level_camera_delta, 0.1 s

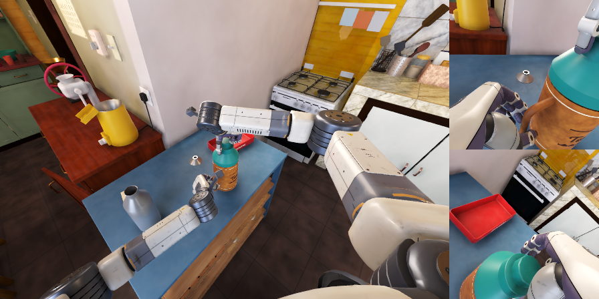R 8 470 529, 0 100 0, 60 0 80, 74, tips 15 3 124, 24 91 125, 6 91 125, -10 41 66, -21 39 60. L -44 608 450, 46 71 53, 75 0 -66, 18, tips 15 -30 124, 21 -63 125, 4 -63 125, -12 -64 122, -28 -66 109. Base. Head -21 43. Camera 1470, 0 68 73, 100 0 0

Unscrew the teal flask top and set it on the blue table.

R498500500500500500492t500506500i500495500m500495500r500500500l500500500 L500500500500500500499t500500500i500500500m500500500r500500500l500499500 B500500500 E500500
